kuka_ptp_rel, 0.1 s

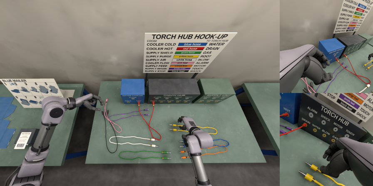R joints -26 13 120 12 -54 12, 347 -299 91, 4 13 -99, 100 -5 3, 23, tips 15 28 124, 22 66 125, 5 66 125, -11 40 66, -27 37 59. L joints 0 42 122 77 -74 27, 422 243 278, -29 -63 -72, -95 27 14, 23, tips 15 -28 124, 22 -66 125, 5 -66 125, -11 -40 66, -27 -38 59. Torso joints 631. Base. Head 0 64. Camera 222 0 873, 44 0 -90, 0 -100 0

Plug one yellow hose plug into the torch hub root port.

R: PTP_REL {A1 0.19, A2 -0.77, A3 -1.24, A4 -0.16, A5 0.94, A6 -0.79}
R: GRIP(22.9)
L: PTP_REL {A1 -0.02, A2 0.12, A3 -0.01, A4 0.08, A5 0.06, A6 -0.01}
L: GRIP(23.1)
SET_base({forward 0.1, left -0.4, turn_left -0.01})
